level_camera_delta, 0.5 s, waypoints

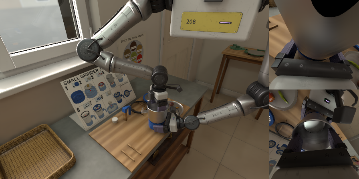R 103 490 615, 0 100 0, 26 0 -96, 78. L 109 597 612, -92 22 31, 32 0 95, 94. Base. Camera 645, -2 53 85, 100 3 0

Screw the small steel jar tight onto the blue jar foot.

R500498500500502500510 L500500500500500500486 B500500500
